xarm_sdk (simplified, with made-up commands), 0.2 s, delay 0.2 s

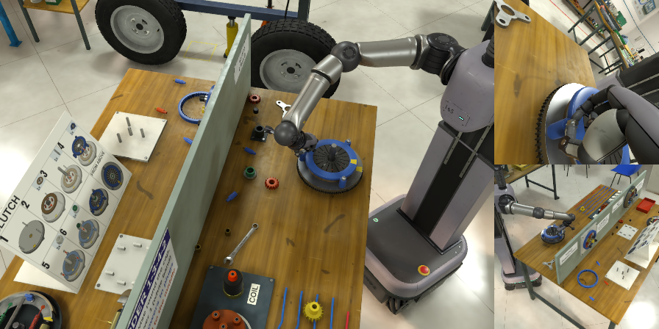R 470 -249 76, -5 0 -100, -99 -9 5, 3, tips 15 26 90, 15 47 92, 5 38 53, -8 35 47. Base. Camera 1164 490 1244, -34 -53 -78, -84 54 0
arm.set_servo_cartesian([469.9, -248.6, 76.0, 176.9, 0.2, -84.9])
arm.set_gripper_position(35)
arm.move_thumb(15.1, 26.3, 89.9)
arm.move_index(15.4, 46.7, 91.7)
arm.move_middle(5.1, 37.8, 52.9)
arm.move_ring(-8.4, 35.4, 47.1)
base.move(0.0, 0.0, 0.0)

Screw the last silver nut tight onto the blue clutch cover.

arm.set_servo_cartesian([474.0, -247.2, 76.0, 177.0, 0.0, -145.2])
arm.set_gripper_position(0)
arm.move_thumb(14.7, 31.2, 87.8)
arm.move_index(16.7, 39.0, 87.4)
arm.move_middle(5.1, 38.2, 52.4)
arm.move_ring(-8.4, 35.4, 47.0)
base.move(-0.1, 0.2, 0.0)
